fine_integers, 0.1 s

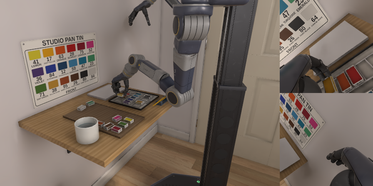R 366 -383 409, 0 0 -100, 100 0 0, 96, tips 15 -12 123, 21 106 124, 4 106 125, -13 107 122, -28 104 102. L 425 -115 47, 1 -1 -100, -93 36 -2, 34, tips 15 -22 124, 24 -71 125, 6 -71 125, -10 -43 56, -22 -42 51. Base. Camera 117 965 495, 17 -91 -37, -98 -18 0
36591,-38329,40905,-22192,-22195,9,9600,1493,-1203,12307,2112,10563,12425,394,10632,12533,-1255,10667,12163,-2814,10435,10223,42507,-11538,4657,-17805,25818,-257,3421,1483,-2195,12407,2360,-7098,12525,564,-7135,12459,-1040,-4313,5561,-2199,-4172,5074,0,0,0

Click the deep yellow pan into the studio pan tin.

36603,-38337,40898,-22200,-22196,4,9600,1492,-1200,12307,2113,10562,12425,393,10631,12533,-1256,10666,12164,-2815,10434,10224,42461,-11653,3592,-17811,25813,-267,1938,1787,-4864,11615,2168,-5651,12139,537,-5886,12061,-1063,-4347,5539,-2144,-4127,5102,-12,14,0
